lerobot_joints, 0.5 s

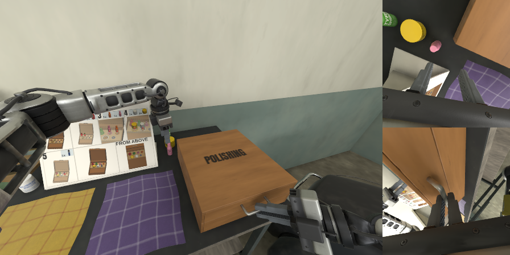R joints 63 76 -87 129 -67 23 64, 352 -112 87, 24 84 -50, -52 -32 -79, 8. L joints 97 41 -94 78 -87 88 -12, 543 247 138, 7 -1 -100, -75 -66 -5, 48. Torso joints 354. Base. Head 15 30. Camera 127 23 452, 84 22 -50, 25 -97 0
{"right_j1.pos": 62.8, "right_j2.pos": 75.9, "right_j3.pos": -87.4, "right_j4.pos": 129.5, "right_j5.pos": -66.7, "right_j6.pos": 23.1, "right_j7.pos": 63.5, "right_grip.pos": 7, "left_j1.pos": 96.8, "left_j2.pos": 41.4, "left_j3.pos": -93.5, "left_j4.pos": 78.1, "left_j5.pos": -87.3, "left_j6.pos": 88.5, "left_j7.pos": -11.7, "left_grip.pos": 44, "t1.pos": 354.2, "forward.pos": 0.0, "left.pos": 0.0, "turn_left.pos": 0.0, "pan.pos": 14.6, "tilt.pos": 30.2}

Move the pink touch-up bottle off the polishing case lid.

{"right_j1.pos": 62.7, "right_j2.pos": 75.9, "right_j3.pos": -87.1, "right_j4.pos": 129.2, "right_j5.pos": -66.0, "right_j6.pos": 23.0, "right_j7.pos": 63.0, "right_grip.pos": 0, "left_j1.pos": 94.9, "left_j2.pos": 28.2, "left_j3.pos": -95.4, "left_j4.pos": 55.7, "left_j5.pos": -87.9, "left_j6.pos": 92.7, "left_j7.pos": -38.9, "left_grip.pos": 44, "t1.pos": 354.3, "forward.pos": 0.0, "left.pos": 0.0, "turn_left.pos": 0.0, "pan.pos": 14.5, "tilt.pos": 30.2}
